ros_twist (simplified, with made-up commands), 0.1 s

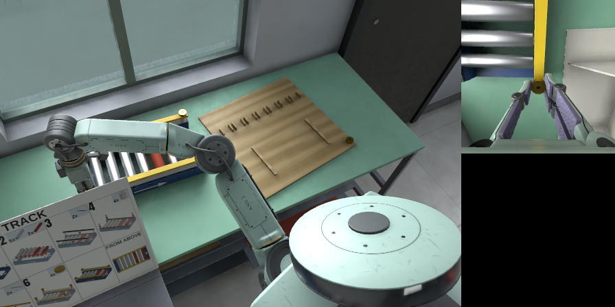R 788 230 105, 0 1 -100, -95 31 1, 24. Base. Camera 132 344 1083, 40 -42 -81, -67 -74 5

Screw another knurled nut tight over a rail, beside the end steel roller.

twist: {linear: {x: 0.000, y: 0.000, z: 0.000}, angular: {x: 0.00, y: 0.00, z: 0.00}}
gripper: {position: 0.014}
cmd_vel: {linear: {x: 0.000, y: 0.000}, angular: {z: 0.00}}
